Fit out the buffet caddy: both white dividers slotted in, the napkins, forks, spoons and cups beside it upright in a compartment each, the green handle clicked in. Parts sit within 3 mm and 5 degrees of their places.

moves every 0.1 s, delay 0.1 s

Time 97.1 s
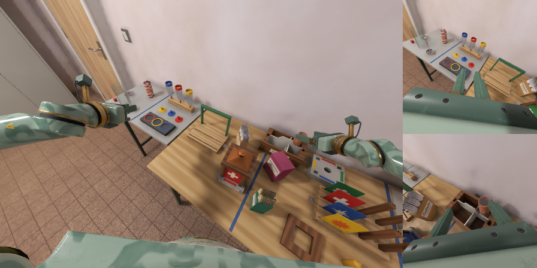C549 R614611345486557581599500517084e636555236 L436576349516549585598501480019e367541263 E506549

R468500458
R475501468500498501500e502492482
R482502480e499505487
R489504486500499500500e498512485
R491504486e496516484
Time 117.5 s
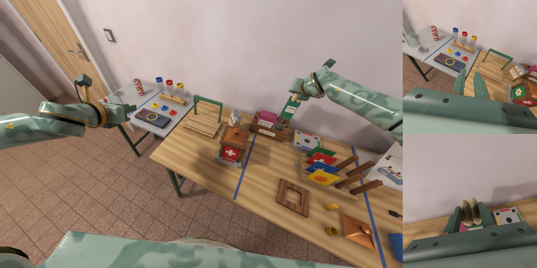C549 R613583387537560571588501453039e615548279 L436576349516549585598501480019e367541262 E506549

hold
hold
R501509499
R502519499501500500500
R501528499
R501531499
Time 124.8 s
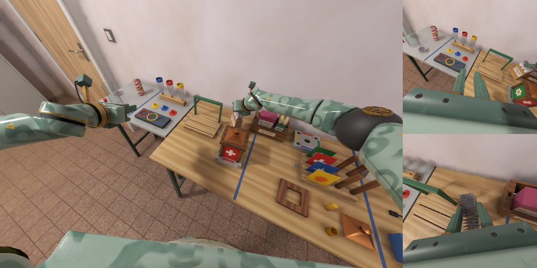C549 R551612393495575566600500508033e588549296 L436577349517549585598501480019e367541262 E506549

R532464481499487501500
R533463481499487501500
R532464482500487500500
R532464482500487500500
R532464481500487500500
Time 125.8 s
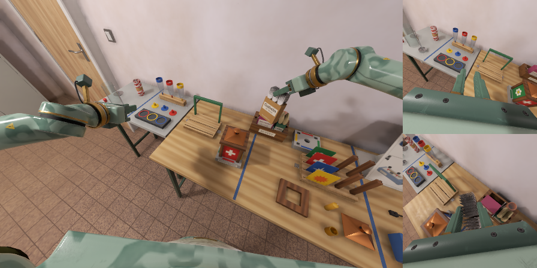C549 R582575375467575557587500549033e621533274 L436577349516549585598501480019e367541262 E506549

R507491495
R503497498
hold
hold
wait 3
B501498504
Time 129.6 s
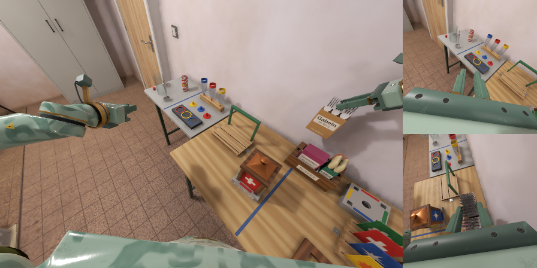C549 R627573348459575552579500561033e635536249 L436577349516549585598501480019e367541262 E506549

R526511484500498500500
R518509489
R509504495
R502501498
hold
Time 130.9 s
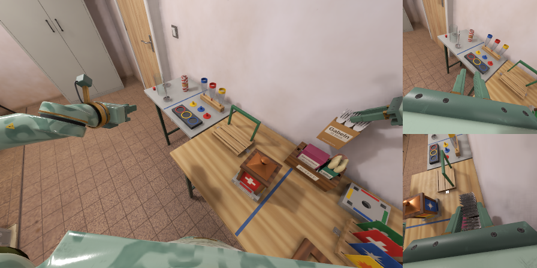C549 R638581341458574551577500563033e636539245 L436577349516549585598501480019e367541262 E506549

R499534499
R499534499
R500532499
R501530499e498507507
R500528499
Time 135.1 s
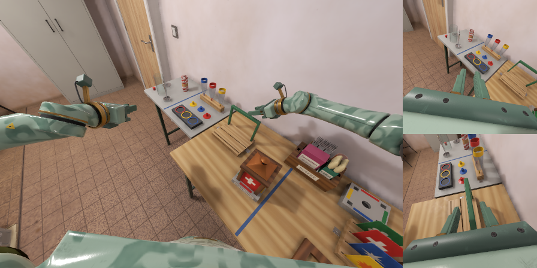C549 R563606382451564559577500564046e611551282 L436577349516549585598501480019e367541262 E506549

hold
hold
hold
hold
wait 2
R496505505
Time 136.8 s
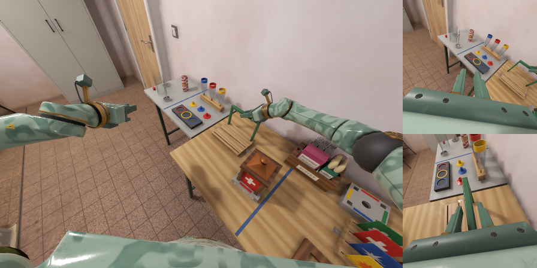C549 R557617389451563560578501563034e599561289 L436577349516549585598501480019e367541262 E506549

hold
hold
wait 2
R500491500
R500483500
R501475499
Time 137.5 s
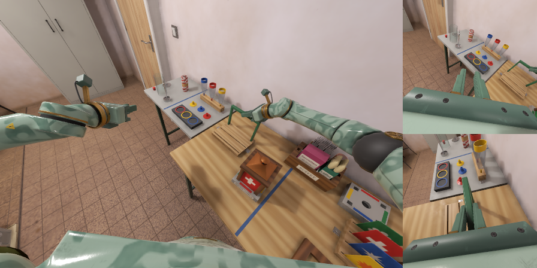C549 R557616389451563560578501563015e599560289 L436577349516549585598501480019e367541262 E506549

R504472497
R511466492e520473493
R519462486e527470487
R524459482e529472483
R526458480e529476478
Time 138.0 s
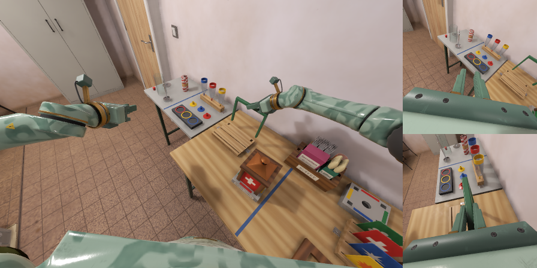C549 R561600386451563560578500563015e608548285 L436577349516549585598501480019e367541262 E506549

R528460479
R530462478
R532465476
R535469473
R538476471
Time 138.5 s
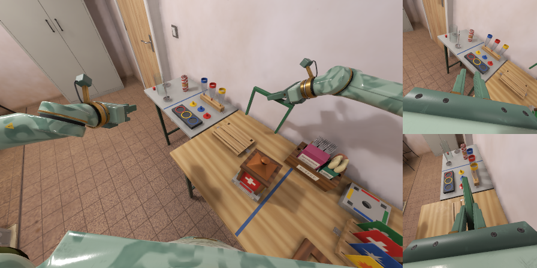C549 R576580375451563560578500563015e622537272 L436576349517549585598501480019e367541262 E506549

R540481470
R541486469
R542490469
R543494468
R543497468
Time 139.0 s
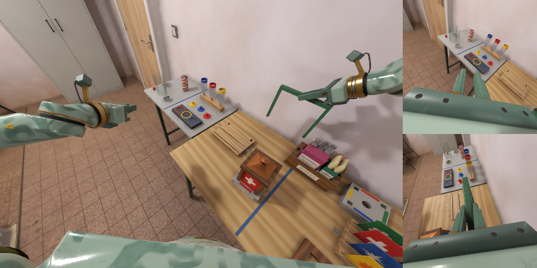C549 R597571360451563560578500563015e633535254 L436576349517549585598501480019e367541262 E506549

R543499468
R544500468
R543501468
R542503468
R540506470
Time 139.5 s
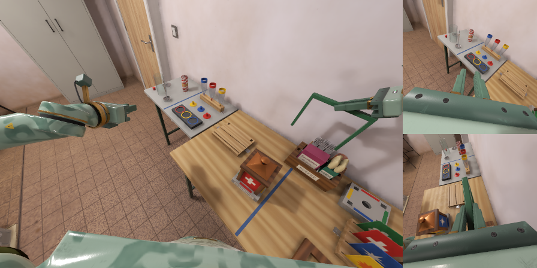C549 R620571343450562560577500563015e638537238 L436576349516549585598501480019e367541262 E506549

R535509474
R524512482
R513513490500500499500
R505509496
hold
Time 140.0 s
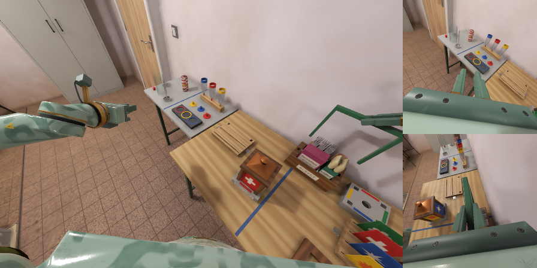C549 R635576332451562560577500563015e639538230 L436576349516549585598501480019e367541262 E506549

hold
hold
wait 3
R500506500
R499515500500500501500
R499524500
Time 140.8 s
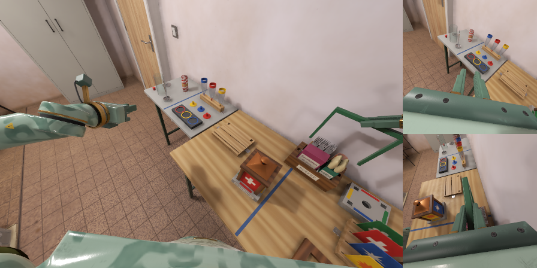C549 R635578332451563560577499563015e639538230 L436576349516549585598501480019e367541262 E506549

R500529499
R500531499
R500530500
R500524500
R500517499e500500505
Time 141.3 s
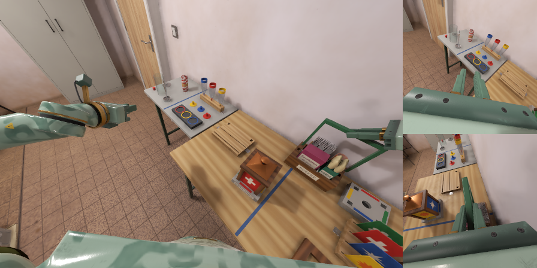C549 R635592332450562560577500563015e638541232 L436576349516549585598501480019e367541262 E506549

R500509499
hold
hold
hold
hold
hold
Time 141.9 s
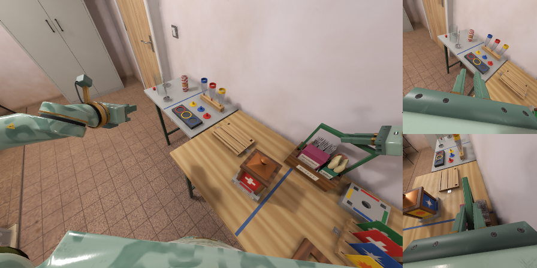C549 R635597332451562560577500563015e638541234 L436577349516549585598501480019e367541262 E506549

hold
R500500499
R500502499499500500500
R500503500
R500504500
R500504500
R500504499
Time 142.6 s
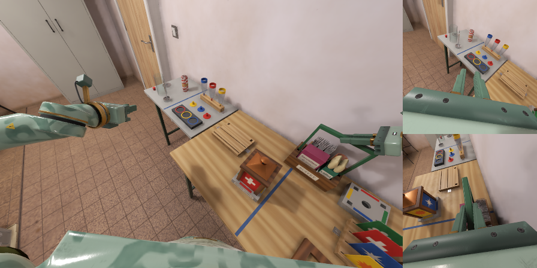C549 R635599332450563560577501563015e638542234 L436577349516549585598501480019e367541262 E506549

R500503499
R500503499
R500503500
R500503500
R500503500
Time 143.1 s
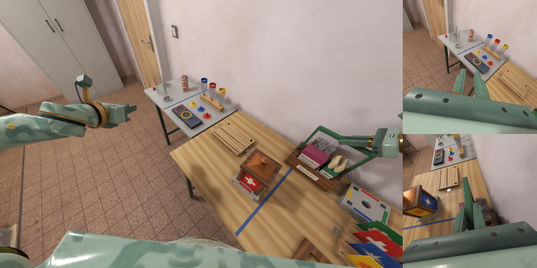C549 R635601332450563560577501563015e638542235 L436577349516549585598501480019e367541262 E506549

R500504499
R500504499
R500505499
R500505500
R500505500
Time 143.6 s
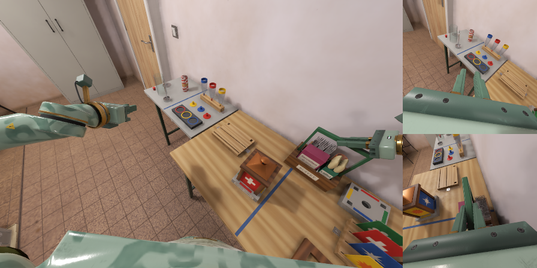C549 R635603332450563560578501563015e638543236 L436577349516549585598501480019e367541262 E506549

R500504500
R500504499
R500505499
R500505499
R500503500
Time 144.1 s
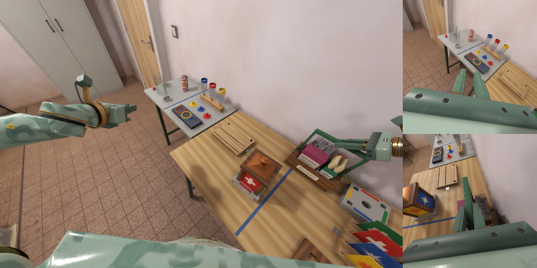C549 R635606332451563560578501563015e638544237 L436577349516549585598501480019e367541262 E506549

hold
hold
hold
R499501499
R499503499
R500504500
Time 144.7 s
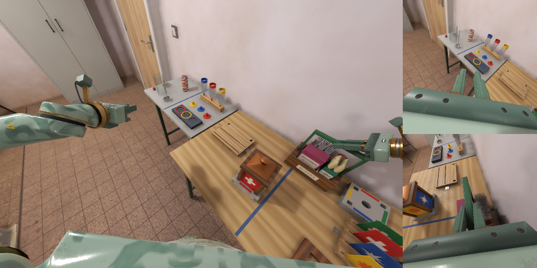C549 R635607332451563560578501563015e638544237 L436577349516549585598501480019e367541262 E506549

R500504500
R500505499
R500506499
hold
hold
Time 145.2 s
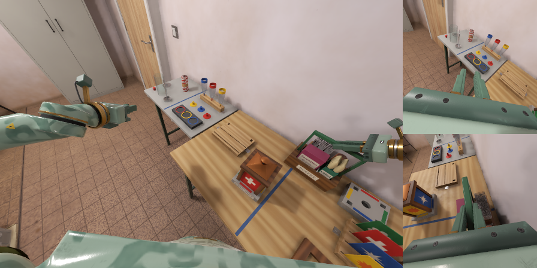C549 R636608332451563560578500563015e638545238 L436577349516549586598501480019e367541263 E506549

R500509500
R500511500
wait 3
R500508499
R500505499
R500503499
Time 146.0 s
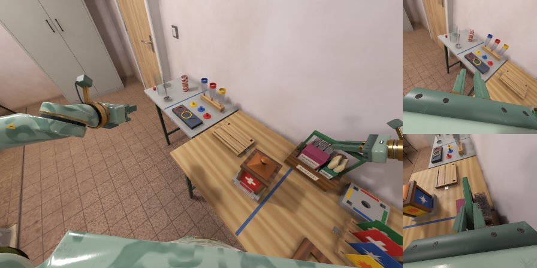C549 R636608332451562561578500563015e638545238 L436577349517549586598501480019e367542263 E506549

R500500499
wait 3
R500499499
R500498499
hold
hold
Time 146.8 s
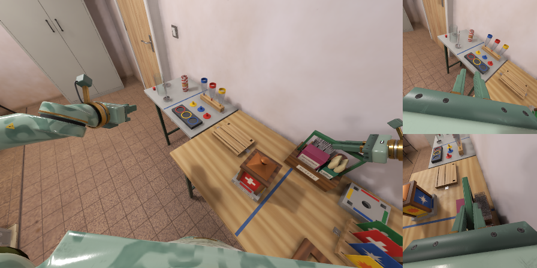C549 R635608332450562560578500563015e637545237 L436577349516549585598501480019e367541262 E506549

hold
R500499499499500500513
hold
hold
hold
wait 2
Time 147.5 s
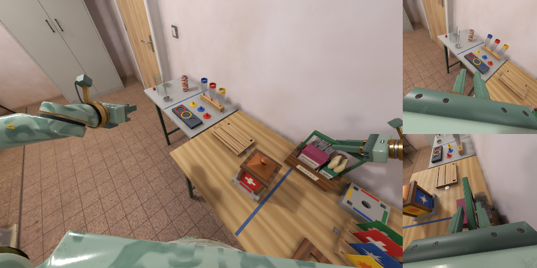C549 R635608332450563560578501563028e638545237 L436577349516549585598501480019e367541262 E506549

hold
R500491500
R500480499
R500469496
R499463490
R497465477
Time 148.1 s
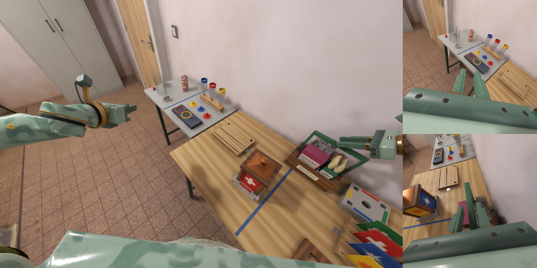C549 R635601331450563560578501563028e638542234 L436577349516549585598501480019e367541262 E506549

R496471464500500500540
R496483457500499500540
R496493456500499500537
R496500465e496500466
R497501476e497502476
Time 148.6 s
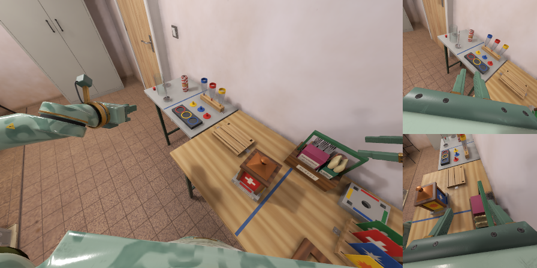C549 R634589314451563560577500563080e638538214 L436577349516549585598501480019e367541263 E506549

R498501488
hold
R500500499500500501500
hold
hold
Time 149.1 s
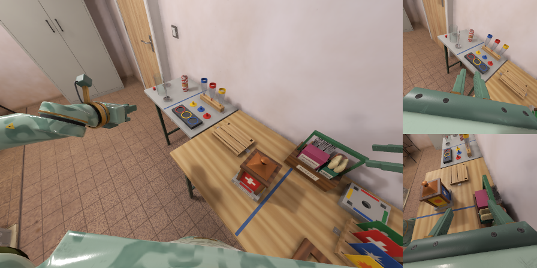C549 R633589307450563560577501563080e637539207 L436577349516549585598501480019e367541262 E506549

hold
R500500500
hold
hold
hold
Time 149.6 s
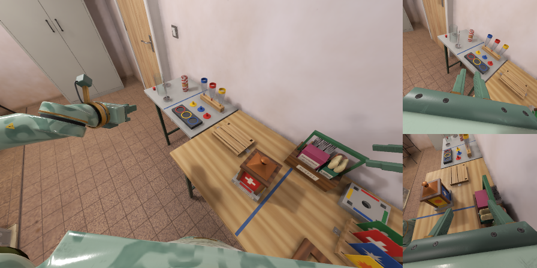C549 R633589307450563560577501563080e637539207 L436577349516549585598501480019e367541262 E506549

hold
hold
hold
hold
hold
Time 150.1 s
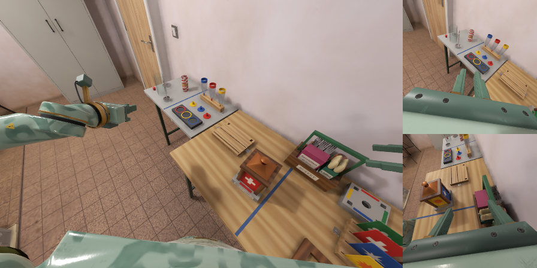C549 R633589307450563560577501563080e637539207 L436577349516549585598501480019e367541262 E506549

done
